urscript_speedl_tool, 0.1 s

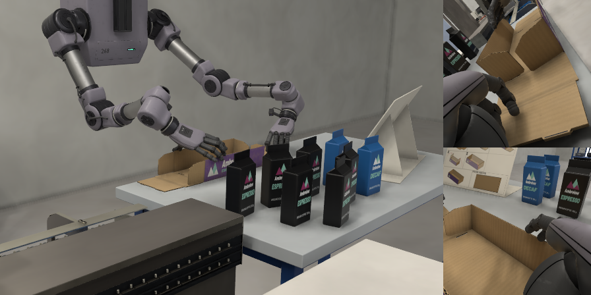R -57 489 1867, 24 83 50, 94 -7 -33, 96, tips 15 -38 106, 29 132 105, 5 134 104, -19 133 102, -45 125 82. L 209 545 2110, -7 99 -15, 43 16 89, 32, tips 16 -15 111, 24 -80 112, 5 -43 74, -11 -40 67, -27 -38 60. Base. Camera 1354, 1 24 97, 100 -3 0

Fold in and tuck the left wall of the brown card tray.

speedl(in_tool([0.000, 0.000, 0.000, 0.00, 0.00, 0.00]), a=5) # right
rq_move(0) # right
set_thumb([0.000, 0.000, 0.000]) # right
set_index([0.000, 0.000, 0.000]) # right
set_middle([0.000, 0.000, 0.000]) # right
set_ring([0.000, 0.000, 0.000]) # right
set_little([0.000, 0.000, 0.000]) # right
speedl(in_tool([0.014, -0.036, 0.013, 0.00, 0.00, 0.00]), a=5) # left
rq_move(169) # left
set_thumb([0.000, 0.000, 0.000]) # left
set_index([0.000, 0.000, 0.000]) # left
set_middle([0.000, 0.000, 0.000]) # left
set_ring([0.000, 0.000, 0.000]) # left
set_little([0.000, 0.000, 0.000]) # left
set_base([0.000, 0.000, 0.00])
